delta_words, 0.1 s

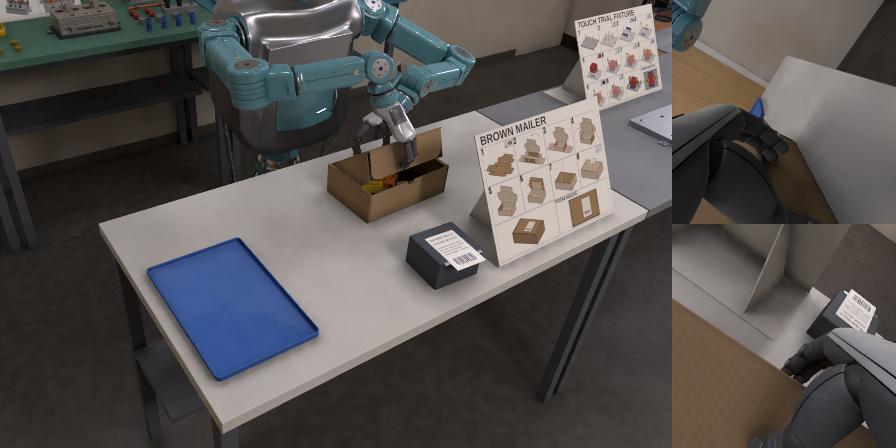R 192 761 1314, -1 94 35, 57 29 -77, 61, tips 15 8 124, 21 84 126, 4 83 125. L 142 840 1438, -8 94 -32, 84 24 49, 73, tips 15 -3 124, 21 -90 125, 4 -91 125. Base. Camera 905, 4 60 80, 100 -6 0

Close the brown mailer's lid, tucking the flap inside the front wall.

R right 5 down 18 near 7 tipaway 7 tipleft 5 close 3t500503500i500500500m499498501 L right 0 tipaway 0 open 1t497501500i500500500m500500500 B500500500
